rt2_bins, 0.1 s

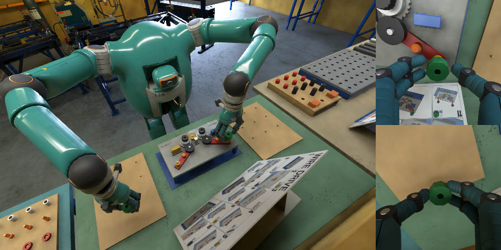R 549 -324 95, 0 0 -100, 39 92 0, 21, tips 0 -19 144, 12 20 146, -12 20 146. L 484 110 115, 0 1 -100, -5 100 1, 37, tips 0 28 145, 12 -27 147, -12 -27 147. Base. Camera 809 -193 650, -62 26 -74, 46 89 -7

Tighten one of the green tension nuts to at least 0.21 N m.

0 124 141 134 128 128 162 242 128 128 128 128 128 128 128 128 128 128 128 128 128 128 128 180 128 128 128 128 128 128 128 128 128 128 128 128
